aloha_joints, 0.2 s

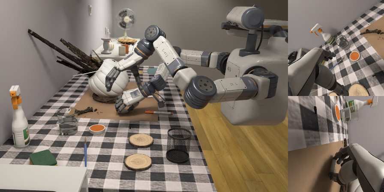R joints 92 35 -110 105 -151 70 -130, 548 -136 17, 35 -50 -79, 87 49 7, 33, tips 15 23 124, 21 74 126, 4 69 125, -12 66 122, -28 68 109. L joints 87 24 -53 86 52 -102 46, 545 93 211, 0 0 -100, -100 0 0, 96, tips 15 12 123, 21 -106 124, 4 -106 125, -13 -107 122, -28 -104 102. Torso joints 406. Camera 539 1021 507, -7 -94 -33, -100 6 3
[1.524, 0.419, -0.925, 1.495, 0.910, -1.784, 0.795, 1.00, 0.015, 0.012, 0.123, 0.021, -0.106, 0.124, 0.004, -0.106, 0.125, -0.013, -0.107, 0.122, -0.028, -0.104, 0.102, 1.598, 0.613, -1.912, 1.829, -2.638, 1.215, -2.275, 0.35, 0.015, 0.023, 0.124, 0.021, 0.074, 0.126, 0.004, 0.069, 0.125, -0.012, 0.066, 0.122, -0.028, 0.068, 0.109, 0.406]

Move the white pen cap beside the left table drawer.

[1.524, 0.419, -0.926, 1.493, 0.910, -1.783, 0.794, 1.00, 0.015, 0.012, 0.123, 0.021, -0.106, 0.124, 0.004, -0.106, 0.125, -0.013, -0.107, 0.122, -0.028, -0.104, 0.102, 1.590, 0.610, -1.915, 1.821, -2.644, 1.209, -2.272, 0.19, 0.016, 0.028, 0.123, 0.021, 0.068, 0.125, 0.004, 0.069, 0.125, -0.012, 0.066, 0.122, -0.028, 0.068, 0.109, 0.406]
